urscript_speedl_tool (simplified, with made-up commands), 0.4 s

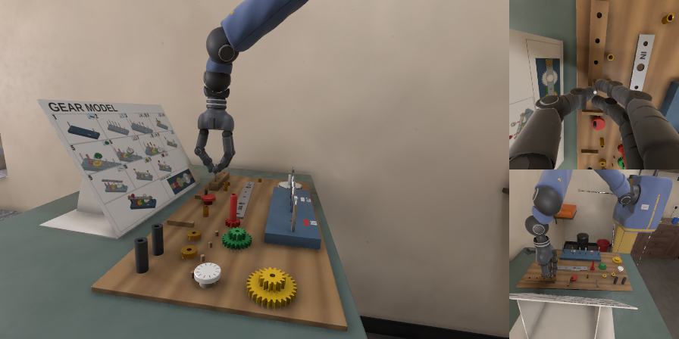R -115 185 772, -1 100 0, 99 1 -13, 0, tips 0 -10 176, 15 11 178, -15 6 176. Base. Camera 272, 1 24 97, 100 -6 0

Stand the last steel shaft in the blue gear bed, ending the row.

speedl(in_tool([0.001, 0.001, -0.032, 0.00, 0.00, 0.00]), a=5)
rq_move(255)
set_thumb([0.000, 0.000, 0.000])
set_index([0.000, -0.003, -0.001])
set_middle([0.000, -0.002, -0.001])
set_base([0.000, 0.000, 0.000])
